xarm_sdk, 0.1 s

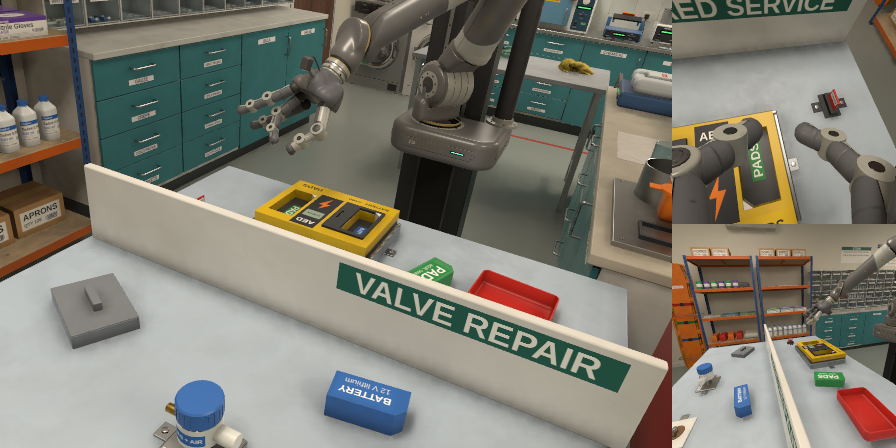R 566 -202 1017, 68 -24 -69, -26 -96 7, 29, tips 0 -32 175, 30 119 162, 0 20 176, -30 119 162. Base. Camera 1512 333 1415, -81 -34 -48, -43 89 11
arm.set_servo_cartesian([565.8, -202.1, 1016.8, 174.3, -45.9, -11.1])
arm.set_gripper_position(162)
arm.move_thumb(0.0, -32.1, 174.6)
arm.move_index(30.3, 119.2, 161.8)
arm.move_middle(0.0, 20.2, 175.8)
arm.move_ring(-30.3, 119.2, 161.8)
base.move(0.0, 0.0, 0.0)

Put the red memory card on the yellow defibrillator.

arm.set_servo_cartesian([580.8, -225.9, 1005.8, 172.6, -46.0, -8.9])
arm.set_gripper_position(204)
arm.move_thumb(0.0, -32.6, 176.3)
arm.move_index(30.3, 122.4, 158.7)
arm.move_middle(0.0, 30.5, 178.4)
arm.move_ring(-30.3, 122.4, 158.7)
base.move(-0.1, 0.0, 0.0)
